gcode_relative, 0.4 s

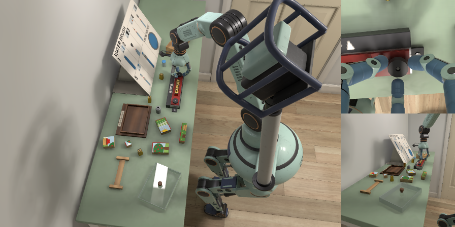R 374 -247 49, 0 0 -100, -43 -91 0, 30, tips 0 -23 147, 20 11 146, -21 11 147. Base. Camera 90 792 1243, 17 -54 -82, -95 -30 0

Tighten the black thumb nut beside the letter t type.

G91 G1 X0.0 Y0.0 Z0.0 A0.3 B0.0 C49.8 S30.9
